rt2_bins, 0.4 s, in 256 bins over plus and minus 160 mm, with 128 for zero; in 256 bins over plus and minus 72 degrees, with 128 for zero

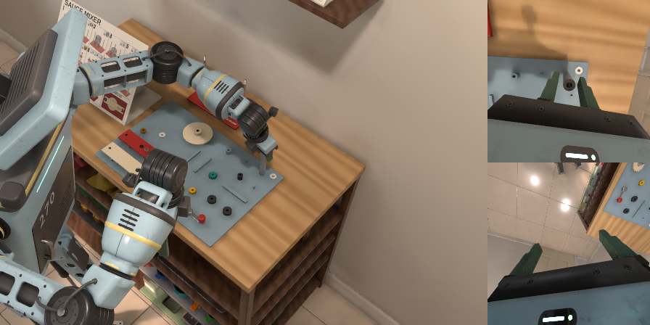R 418 -112 398, 0 1 -100, 0 100 1, 110. L 588 392 110, 20 23 -95, 75 -66 0, 36. Base. Camera 626 -758 1450, -6 63 -77, 99 15 5

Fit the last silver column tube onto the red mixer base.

0 128 128 128 128 128 128 0 128 128 128 127 128 127 229 128 128 128
